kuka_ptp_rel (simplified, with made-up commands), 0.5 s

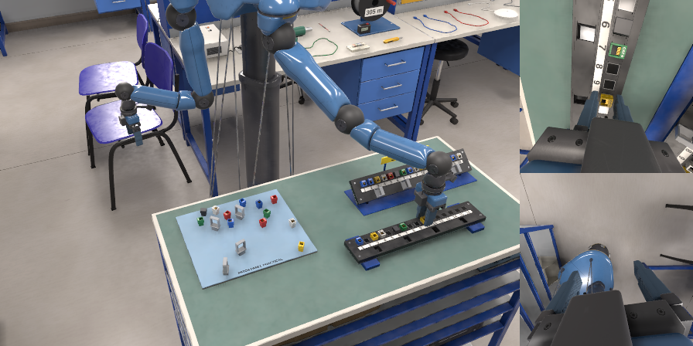R joints 44 -13 124 0 -111 -19, 271 -400 -7, 0 0 -100, -42 -91 0, 94. L joints 81 51 41 0 -92 -116, 176 831 50, 0 0 -100, -57 -82 0, 30. Torso joints 697. Base. Camera 1400 1024 1148, -65 -44 -62, -55 84 -3

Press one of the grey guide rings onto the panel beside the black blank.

L: PTP_REL {A1 -0.62, A2 -1.39, A3 7.33, A4 -0.01, A5 -5.93, A6 0.62}
